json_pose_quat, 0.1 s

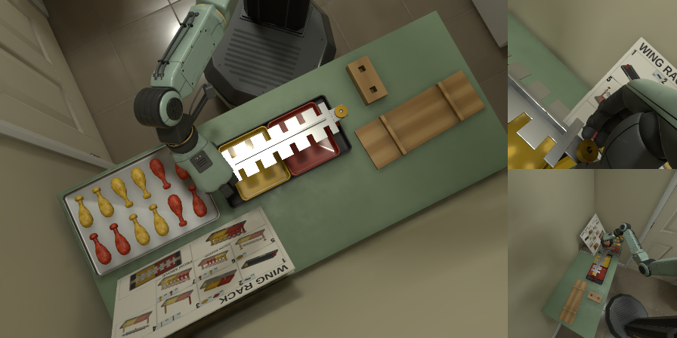R 640 73 1015, 0 -1 -100, 59 81 -1, 30, tips 19 31 149, 30 80 150, 8 81 150, -14 48 80. Base. Camera 720 199 2028, -11 -5 -99, -31 95 -1
{"arm": {"position": [0.640, 0.073, 1.015], "rotation": [0.003, 0.308, 0.951, -0.004], "gripper": 0.030, "thumb": [0.019, 0.031, 0.149], "index": [0.030, 0.080, 0.150], "middle": [0.008, 0.081, 0.150], "ring": [-0.014, 0.048, 0.080]}, "base": [0.000, 0.000, 0.000]}

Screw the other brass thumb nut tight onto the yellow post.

{"arm": {"position": [0.641, 0.073, 1.015], "rotation": [0.000, 0.138, 0.990, -0.006], "thumb": [0.018, 0.031, 0.149], "ring": [-0.014, 0.048, 0.079]}}
